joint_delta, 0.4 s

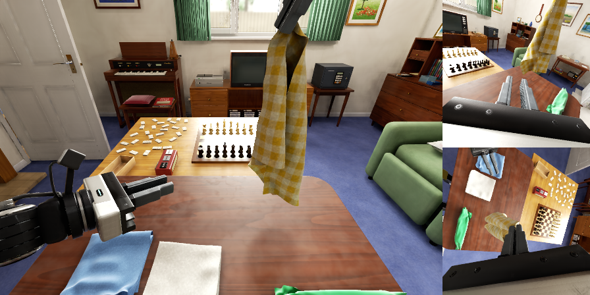R joints 118 25 -65 69 103 -105 -67, 485 -97 1301, 28 34 -90, 79 45 42, 2. L joints 48 74 -65 135 16 -10 57, 425 112 1032, 63 -76 -17, -77 -64 1, 17. Torso joints 402. Base. Head 0 31. Camera 130 0 1298, 85 0 -52, 0 -100 0

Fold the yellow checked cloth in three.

R498501503504499499478501 L678491332457604568427506 B500500500
